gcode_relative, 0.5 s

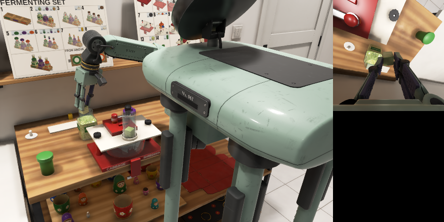R 580 248 199, 15 21 -97, -40 91 14, 27. Base. Camera -376 470 632, 76 -48 -44, -52 -85 3

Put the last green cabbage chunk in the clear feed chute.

G91 G1 X-86.8 Y-67.1 Z41.8 A0.4 B0.0 C11.5 S0.2
